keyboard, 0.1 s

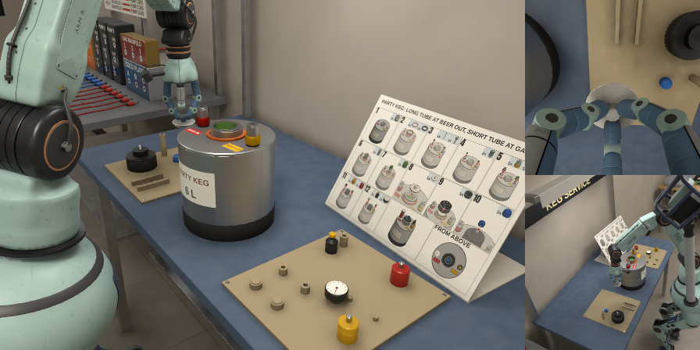R -204 371 1130, 0 100 1, -14 -1 99, 12, tips 0 -13 147, 12 7 147, -12 7 147. Base. Camera 556, 0 43 90, 100 -1 0

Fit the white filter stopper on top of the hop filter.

> d8 r18 s11 q1 x12
